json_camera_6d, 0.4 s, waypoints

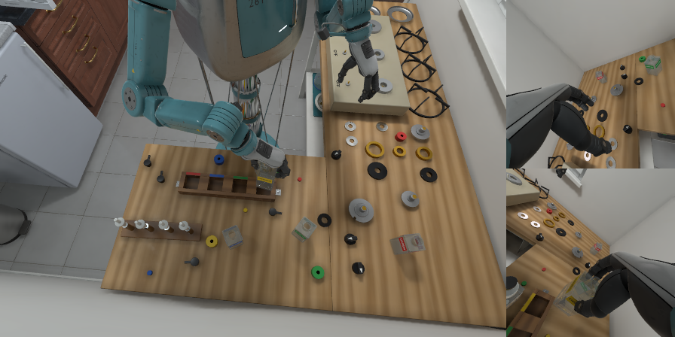R 40 2 686, 0 43 90, 96 26 -12, 46, tips 15 16 124, 24 77 125, 6 77 125. L 294 -240 734, -1 43 90, -61 -72 33, 74, tips 15 -2 125, 24 -91 126, 6 -91 125. Base. Camera 893, 1 -43 -90
{"right": {"position": [0.040, 0.002, 0.686], "rotation": [0.281, -0.867, 0.412, 0.960, 0.256, -0.116], "gripper": 0.046, "thumb": [0.015, 0.016, 0.124], "index": [0.024, 0.077, 0.125], "middle": [0.006, 0.077, 0.125]}, "left": {"position": [0.294, -0.240, 0.734], "rotation": [-0.790, 0.551, -0.267, -0.612, -0.717, 0.332], "gripper": 0.074, "thumb": [0.015, -0.002, 0.125], "index": [0.024, -0.091, 0.126], "middle": [0.006, -0.091, 0.125]}, "base": [0.000, 0.000, 0.000]}

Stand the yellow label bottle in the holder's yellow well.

{"right": {"position": [0.038, 0.001, 0.685], "rotation": [0.281, -0.867, 0.412, 0.960, 0.255, -0.119], "gripper": 0.032, "thumb": [0.017, 0.042, 0.118], "index": [0.022, 0.063, 0.123], "middle": [0.006, 0.063, 0.121]}, "left": {"position": [0.292, -0.241, 0.733], "rotation": [-0.790, 0.552, -0.266, -0.613, -0.716, 0.334], "gripper": 0.074, "thumb": [0.015, -0.002, 0.125], "index": [0.024, -0.091, 0.126], "middle": [0.007, -0.091, 0.125]}, "base": [-0.052, -0.051, 0.148]}
